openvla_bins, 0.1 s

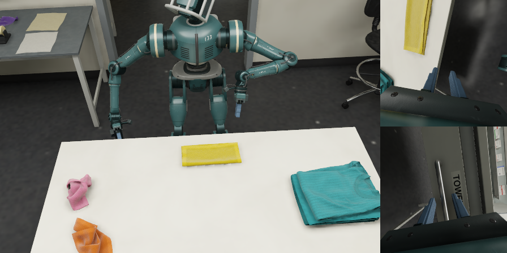R -401 107 2173, 29 79 -54, 2 -57 -82, 40. L 257 -66 2030, -9 97 21, 0 -21 98, 29. Base. Camera 2281, -4 -70 -71

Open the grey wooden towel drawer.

130 135 124 128 128 128 92 128 128 128 128 128 128 67 128 128 128
